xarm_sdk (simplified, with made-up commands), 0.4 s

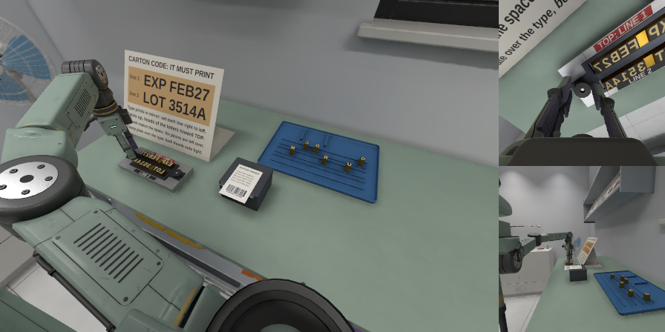R 556 578 872, 0 0 -100, -65 -76 0, 35. Base. Head 21 46. Camera 231 28 1318, 64 24 -73, 35 -94 0
arm.set_servo_cartesian([556.1, 577.8, 871.7, -179.9, -0.2, -40.3])
arm.set_gripper_position(250)
base.move(0.0, 0.0, 0.0)
head.move(20.6, 46.5)

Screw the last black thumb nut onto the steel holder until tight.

arm.set_servo_cartesian([555.7, 577.6, 869.9, -179.9, -0.1, 12.5])
base.move(0.0, 0.1, 0.0)
